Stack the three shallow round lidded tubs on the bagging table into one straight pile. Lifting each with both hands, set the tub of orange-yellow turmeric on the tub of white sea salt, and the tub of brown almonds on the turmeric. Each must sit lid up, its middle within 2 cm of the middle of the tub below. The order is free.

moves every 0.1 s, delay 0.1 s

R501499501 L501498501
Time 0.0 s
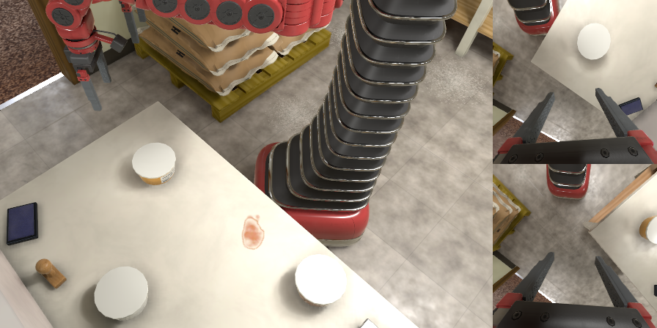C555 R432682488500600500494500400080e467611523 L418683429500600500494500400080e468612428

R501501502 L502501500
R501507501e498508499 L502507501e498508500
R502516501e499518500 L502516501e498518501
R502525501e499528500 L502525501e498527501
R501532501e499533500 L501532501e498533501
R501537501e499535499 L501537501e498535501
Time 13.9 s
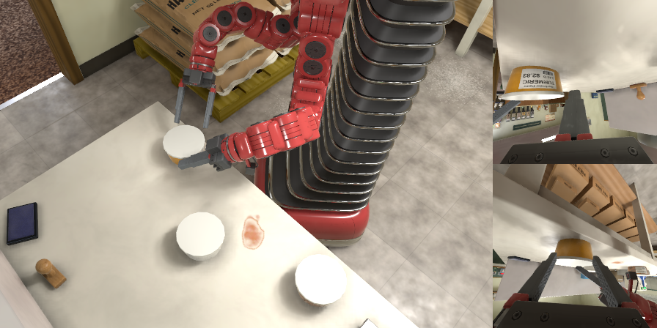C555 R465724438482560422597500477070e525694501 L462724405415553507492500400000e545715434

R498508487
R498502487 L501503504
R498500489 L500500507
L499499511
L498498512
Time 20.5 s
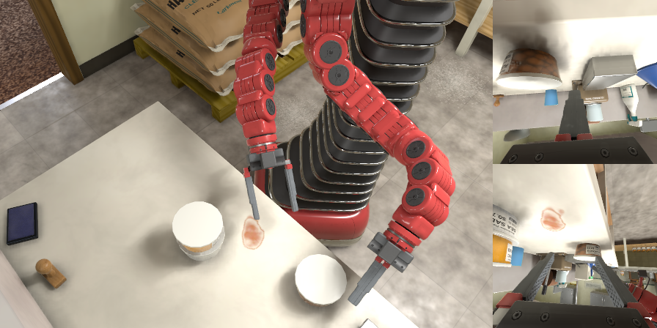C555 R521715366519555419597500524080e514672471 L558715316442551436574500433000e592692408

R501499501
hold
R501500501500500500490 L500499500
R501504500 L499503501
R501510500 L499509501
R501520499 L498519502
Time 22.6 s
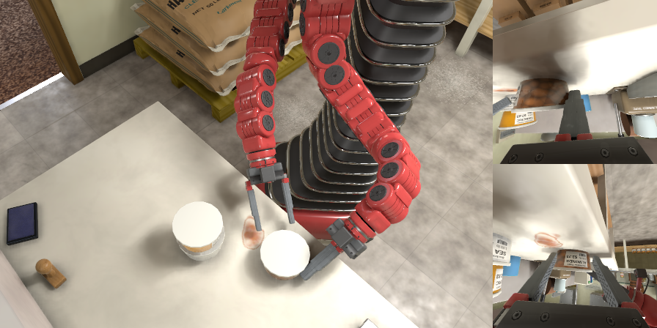C555 R521727364520555419597500524070e516679468 L534727334428552453554500416000e586702415

L493498510
L497499505500502500500
hold
hold
hold
R499499500500503500500 L499499496500504500500
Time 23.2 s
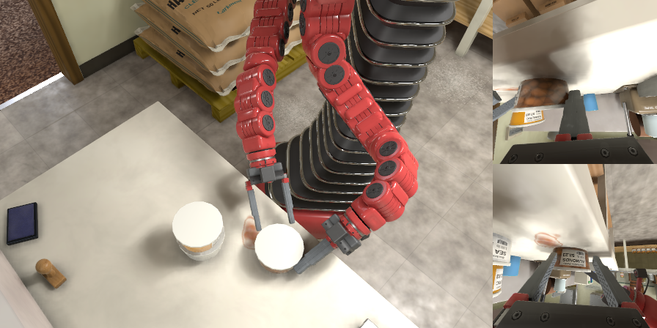C555 R521727364520555419597500524070e516679468 L532727337426551457551500414000e585703415

R499499498500507500500 L498499490500508500500
R499499494500509500500 L497498487500511500500
R500499489499508500500 L497498487500511500500
R499498485499506500500 L497498492
R501498485 L497498498
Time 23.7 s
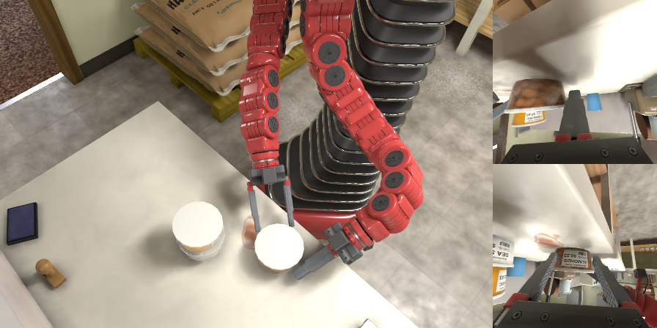C555 R521727362513555418599500516070e518676465 L531727333422551465541500409000e584700405

R503497489 L496498504
R503497494500501501500 L494498508
R502497497 L493498510
L493498509
R502495500 L494496509
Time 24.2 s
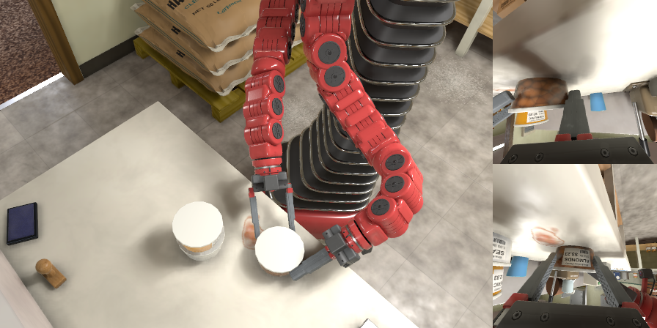C555 R520727358511555417599500513071e520675462 L529727334422552466540499408000e583700407

R504491500e502499499 L496492507
R505481500e499491500 L497483506
R505470499e496480500 L497472506
R501459500e491466502 L492461506501503501500
R494450501499500500500 L485453507500504501500
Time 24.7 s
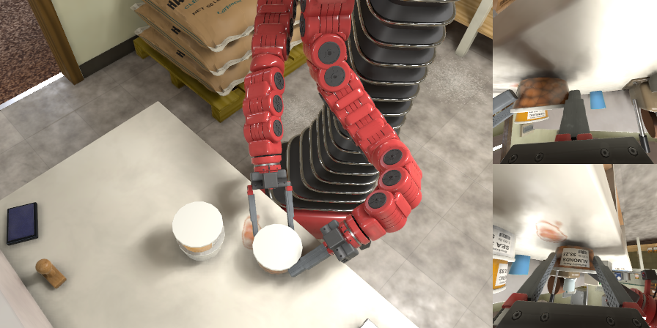C555 R520723358510556418599500512072e518668463 L528722335422552465541499409000e584698407

R483446504499501500500 L474448509500505501500e497474485
R474444505499502500500 L464447510500506501500e491475483
R463449507499503499500 L452450512501507501500e482477480
R455455508499504499500 L443456514501508501500e474480478
R449467509499505499500 L437467515501508501500
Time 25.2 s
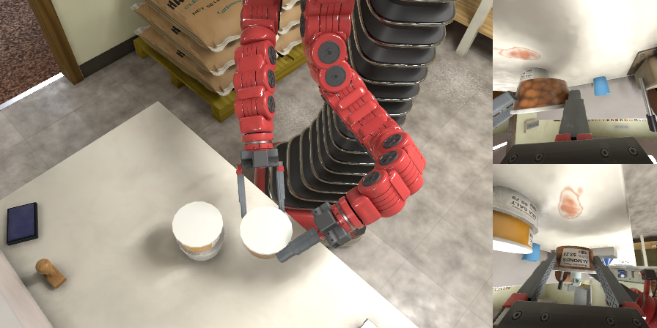C555 R509703360507556417600500508071e509652466 L516703337420552469536499407000e580689401

R447477510499506500500 L434477516500509501500
R447486510499506500500 L434486516500509501500
R449493509499505501500 L437493516500508501500
R455499508499504501500 L444499515501507501500
R462503506499503501500 L453503513501507501500
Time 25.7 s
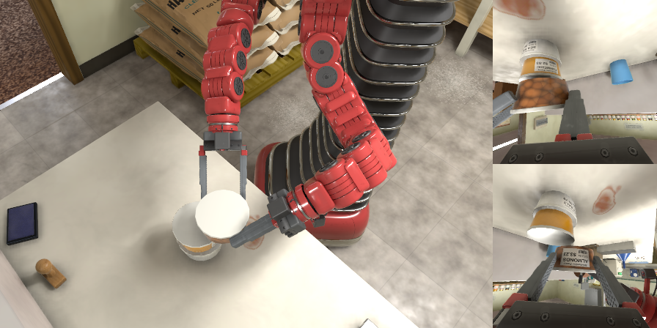C555 R487697365500556417600500500071e499651470 L492697340418552475528499404000e566687395

R474505504499502500500 L464503511
R484504502499501500500 L475503509
hold
R500499499
R503498499 L496498506
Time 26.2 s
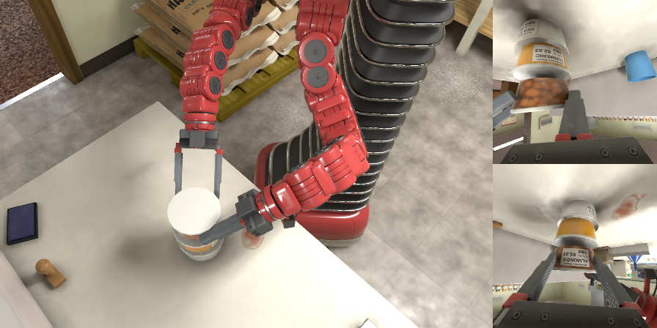C555 R476699367497556417600500496071e496655471 L480699342417552479525499403000e559688394

hold
hold
hold
R507500498 L500501505
R508503498 L501504504
R509507498 L503508504
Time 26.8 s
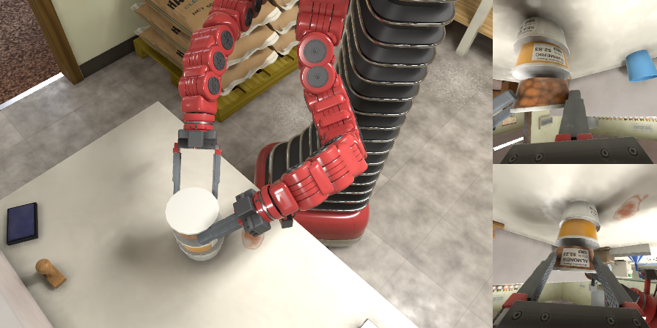C555 R476699367496556417600500496071e496656471 L480699342417551479524499403000e559689394

R509509498499499500508 L503510503
R509507500 L503508502
R508503503 L503504500
R507501510499499500500e498503509 L505500494500502500500
R506500515e497501515 L508500489
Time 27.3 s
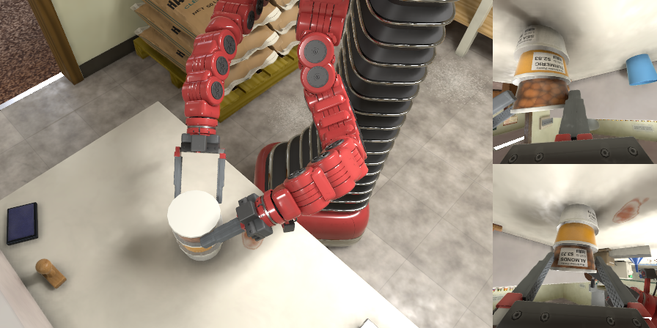C555 R478702367496556417600500495080e497658471 L481702342417551480523500403000e559690394

R502500518e493500516 L514499489500500499500
R500498518 L522500494501497498500
R498496517 L535503505501494496500
R497496517 L544508517501491494516
R494495521 L544518530502489493500
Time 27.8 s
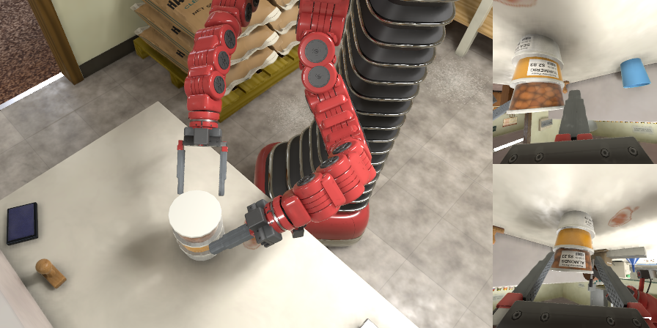C555 R478703373497555417600500496079e494657478 L489703340419554478526500404000e565689396

R491495526 L536529542503488492540
R489494530 L519540550504487492540
R488494532 L503546553504487492540e513515552
R489495531 L488544549504489493540
R491494528500499500500e499516524 L481540543504491494526
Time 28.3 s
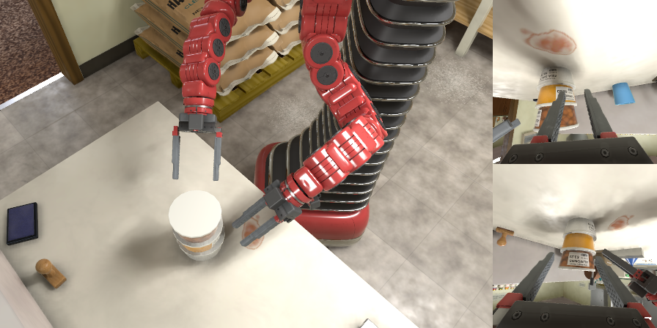C555 R474701383496555417600500496079e491656489 L499716356430563466543499410051e574695416

R495491521499498500500e510530515 L482529532503493496500
R493494520500499500500e518538507 L487519521502495497500
R492499516e518532502 L493508512
R493503512 L497502506
hold
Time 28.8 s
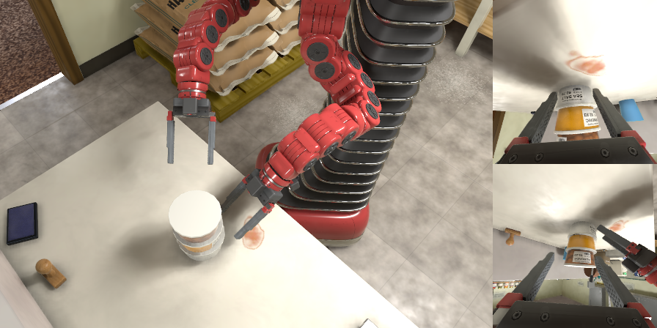C555 R471699391498555416600500497079e495667493 L493726366437568463551500414069e572696422

R500501503500501500500
hold
hold
hold
L499499499
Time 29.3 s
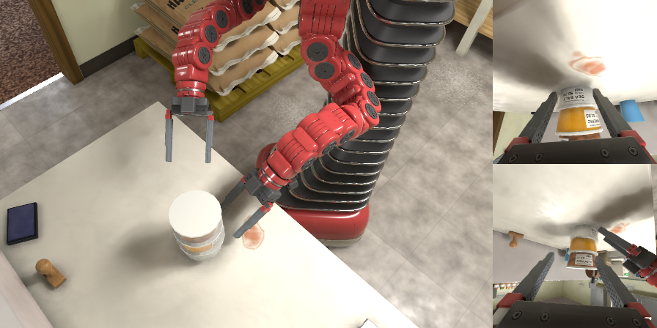C555 R470700392497555416600500496079e496668493 L493727366437568463551500414069e572697422

Re502503497 L497500497
L492502495
L489503493
L487502493
L487501493
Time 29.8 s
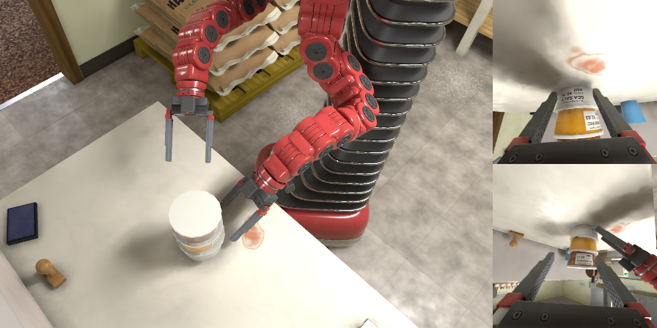C555 R470700392497555416600500496079e497669492 L490728364437568463551500414069e570697420

L488500493
L489499492
L488499490
L484498489500499500500
L481498486
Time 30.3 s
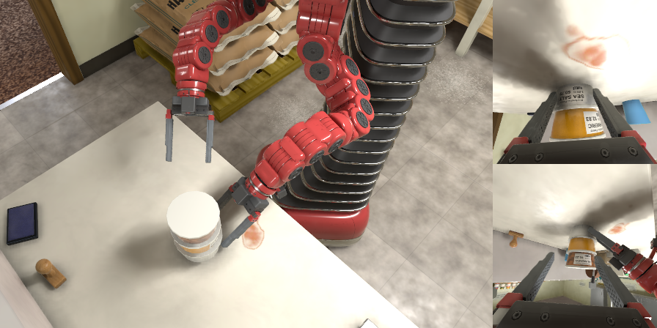C555 R470700392497555416600500496079e497669492 L484728360437568463551500414070e564697416

L478498484
L477499483500499500500
L477499482500498500500
L477499481
L477498481499498500500
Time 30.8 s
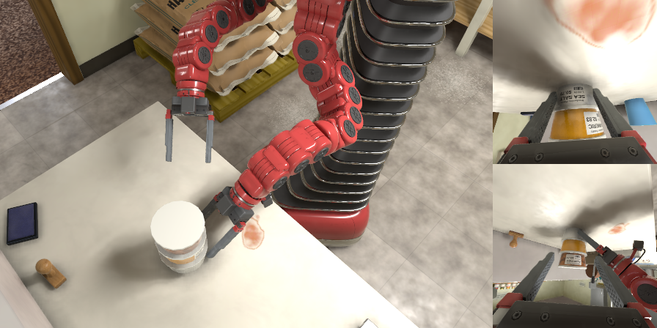C555 R470700392497555416600500496079e497669492 L476729354438569462552500415070e557697411

L477498481
L477498482499498501500
L477498483
L478498483500498500500
R501499501 L478498482500498500500
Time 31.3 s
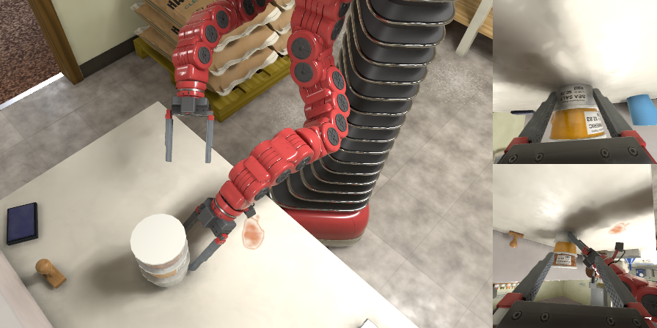C555 R470700392497555416600500496079e497669492 L466729345438568461554500416070e544696404

L477497482
L477498482500498500500
L478497482
L477497482499498501500
L478498482499498500500
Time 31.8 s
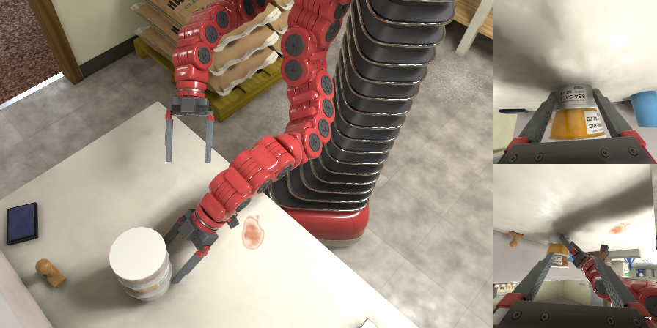C555 R470700392497555416600500496079e497669492 L457728338439568460556500417070e532694400

L479498484
L481498485500498500500
L483498487
L487499490
L491499493
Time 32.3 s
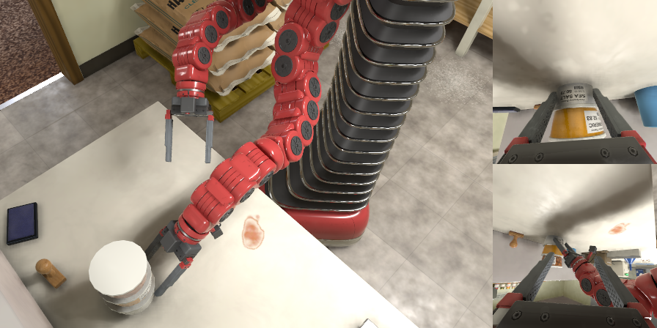C555 R470700392497555416600500496079e497669492 L449729331440568459557501418070e522691397

L493497496
hold
hold
hold
L502497502499500500510
L506495504
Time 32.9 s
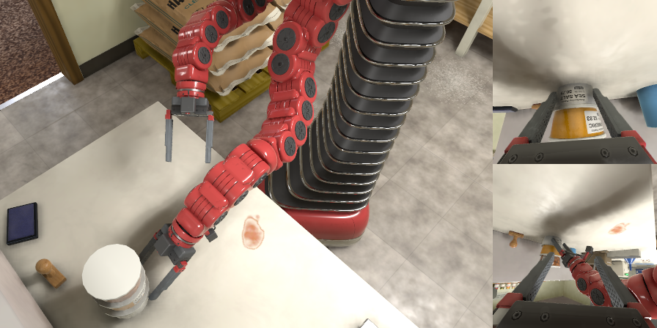C555 R470700392497555416600500496079e497669492 L447728330440568458557500418070e520691397

L514489509
L524483515
L531477521
L534476524
L530479522
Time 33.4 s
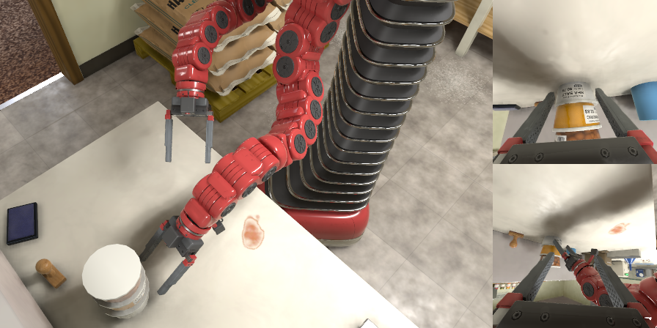C555 R470700392497555416600500496079e497669492 L453724334440568457558499418080e527691398

L523483518
L515490512
hold
hold
hold
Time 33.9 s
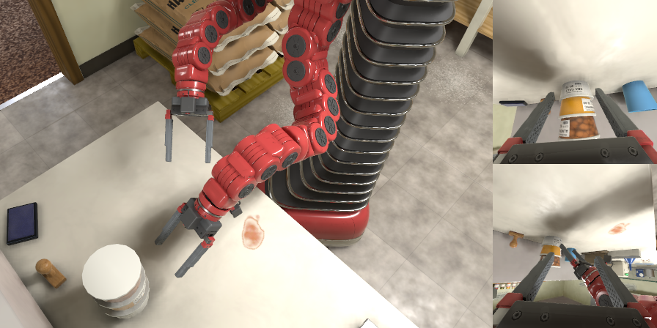C555 R470700392497555416600500496079e497669492 L461718340440568457558499418080e538689400

hold
hold
hold
hold
hold
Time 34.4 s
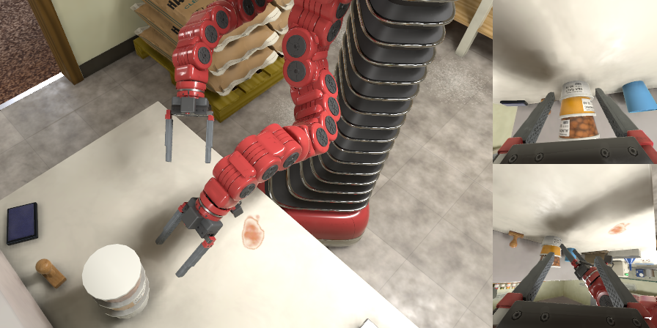C555 R470700392497555416600500496079e497669492 L461718340440568458557500418080e538689400

hold
hold
hold
hold
hold
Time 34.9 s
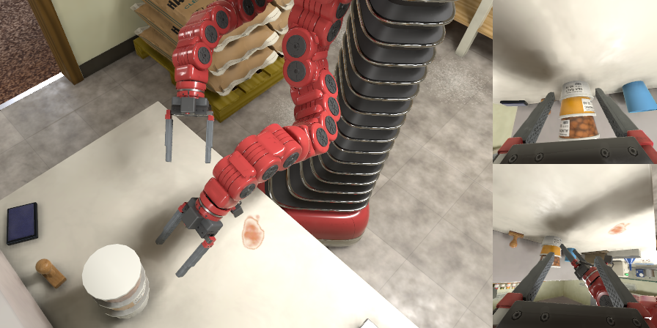C555 R470700392497555416600500496079e497669492 L461718340440568458557500418080e538689400

done
